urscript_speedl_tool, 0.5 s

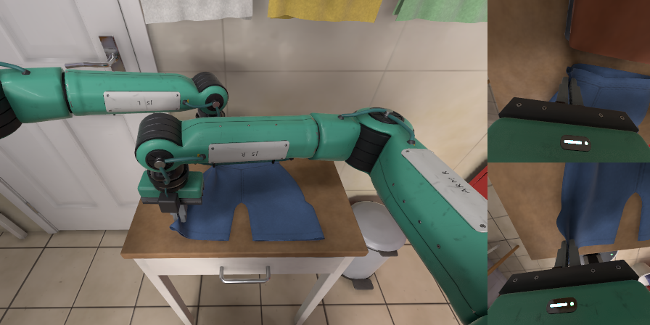R -138 450 284, -5 100 0, 100 5 1, 3. L -83 469 474, -3 100 1, 100 3 2, 4. Base. Head 0 45. Camera 1302, 0 71 70, 100 0 0

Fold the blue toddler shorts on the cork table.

speedl(in_tool([0.000, 0.088, -0.092, 0.17, -0.01, 0.00]), a=5) # right
rq_move(249) # right
speedl(in_tool([0.001, 0.049, -0.046, 0.11, 0.01, 0.00]), a=5) # left
rq_move(251) # left
set_base([0.000, 0.000, 0.000])
set_head([0.00, 0.00])
